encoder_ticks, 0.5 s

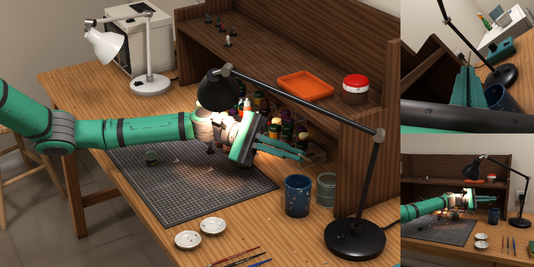R joints 5 39 70 80 60 37 132, 388 -683 910, -33 -94 -1, -60 22 -77, 3. Camera -920 -891 1752, 81 28 -51, 30 -95 -5
2103,2497,2845,2960,2733,2464,3551,3

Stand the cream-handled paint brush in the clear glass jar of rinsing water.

2176,2447,2800,2972,2706,2425,3625,0
